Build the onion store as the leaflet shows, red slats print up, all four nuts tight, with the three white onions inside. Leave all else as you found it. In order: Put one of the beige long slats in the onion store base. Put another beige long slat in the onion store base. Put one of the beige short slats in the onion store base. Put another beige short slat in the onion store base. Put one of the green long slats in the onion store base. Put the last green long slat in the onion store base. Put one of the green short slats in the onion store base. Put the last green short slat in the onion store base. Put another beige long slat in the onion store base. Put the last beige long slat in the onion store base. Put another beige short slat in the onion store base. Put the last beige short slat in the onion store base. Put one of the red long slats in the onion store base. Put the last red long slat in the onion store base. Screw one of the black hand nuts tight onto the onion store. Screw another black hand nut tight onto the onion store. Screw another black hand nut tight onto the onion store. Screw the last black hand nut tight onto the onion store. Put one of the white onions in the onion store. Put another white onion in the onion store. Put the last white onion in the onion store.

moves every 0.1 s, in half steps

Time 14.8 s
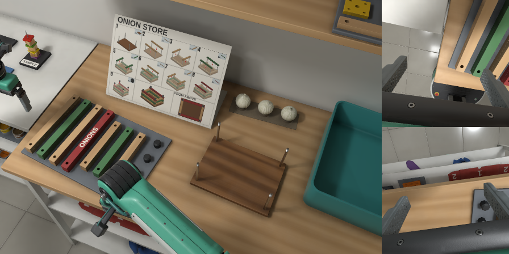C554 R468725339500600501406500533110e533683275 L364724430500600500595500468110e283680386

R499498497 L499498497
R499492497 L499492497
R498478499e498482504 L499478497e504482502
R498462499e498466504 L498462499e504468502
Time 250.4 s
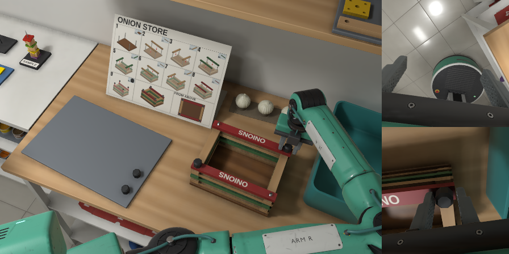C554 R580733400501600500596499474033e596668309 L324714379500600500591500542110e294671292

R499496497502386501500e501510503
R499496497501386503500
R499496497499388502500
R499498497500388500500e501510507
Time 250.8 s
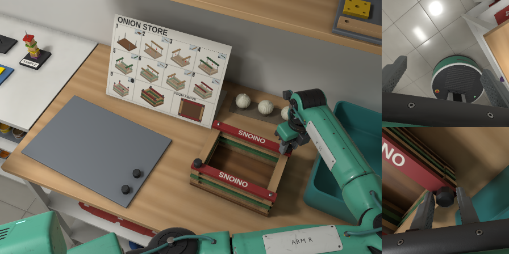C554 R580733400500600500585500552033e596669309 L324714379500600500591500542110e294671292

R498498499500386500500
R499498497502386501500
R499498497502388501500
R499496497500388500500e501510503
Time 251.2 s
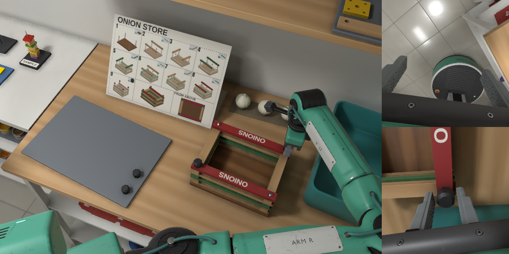C554 R580733400500600501521499598033e596670309 L324714380500600500591500542110e294671292

R499496497500388500500
R499498497500386500500
R499498497500386500500e501506503
R499498497500388500500
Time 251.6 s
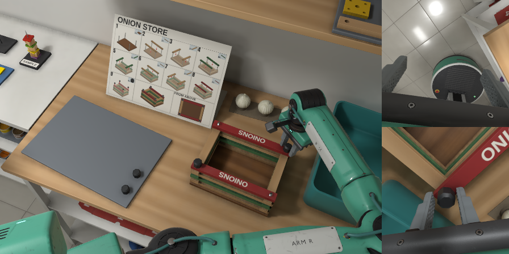C554 R580733400500600500443500582033e596671309 L324714380500600500591500542110e294671292

R499498497500388500500
R499498497500388500500e501508503
R499496497500394500500
R499496497500432500500
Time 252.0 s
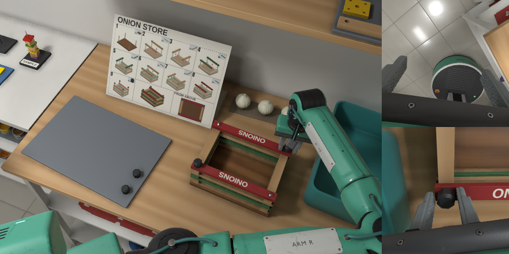C554 R580733400500600501403500526033e596672309 L324714380500600500591500542110e294671292

R499498497500474500500
R499498497500496500500
hold
R499496497500502500467
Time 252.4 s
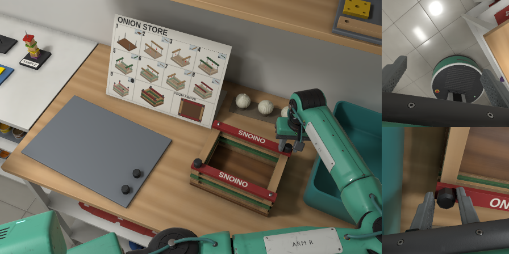C554 R580733400500600500400500505033e596672309 L324714380500600500591500542110e294671292

R498498499500508500500
R500498500500522500500
R500498500500556500500
R500498500500590500500e500502504
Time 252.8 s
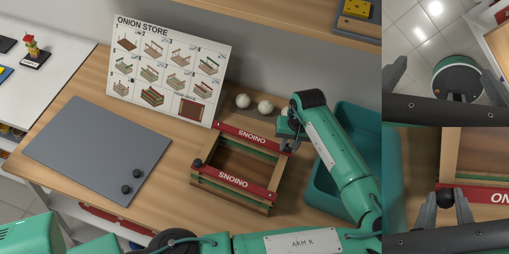C554 R579733400500600500403500524025e596672309 L324714379500600500591500542110e294671292

R500498500500610500500
R500498500501614498500
R501498498501616498500e499498502
R501498498499616497500
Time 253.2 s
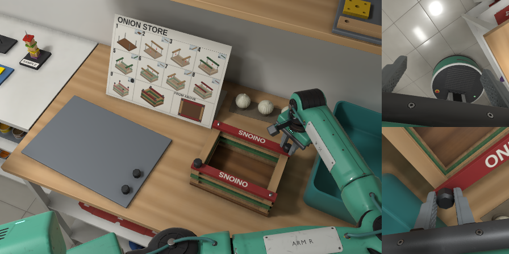C554 R579733400500600501449499586025e596671309 L324714379500600500591500542110e294671292

R501498498498614499500
R501498498500614500500e499498506
R501498498499614497500
R501498498498614499500
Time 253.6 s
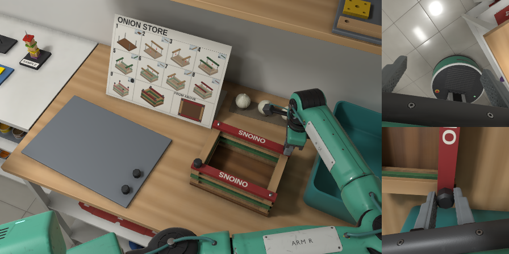C554 R579733400500600501528499596025e596671309 L324714380500600500591500542110e294671292

R501498498500614500500
R501498498500614500500e499496502
R502498496498614499500
R500498496498614499500e499500506
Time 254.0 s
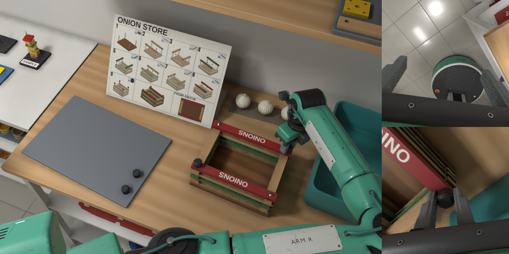C554 R579733401500600501589500545025e596669309 L324714380500600500591500542110e294671292

R500498496498614499500
R500498496501612498500
R500498496499612497500e499494502
R500498496498614499500
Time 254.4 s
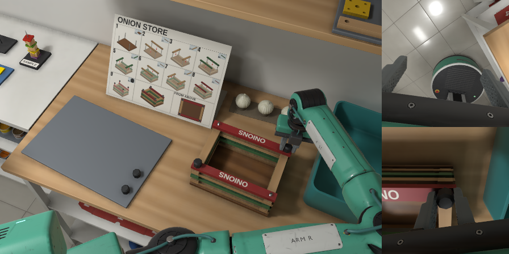C554 R580733401500600501594500466025e596668309 L324714380500600500591500542110e294671292

R500498496498614499500
R500500496498614499500e499496506
R500500496498612499500
R497500497498612499500
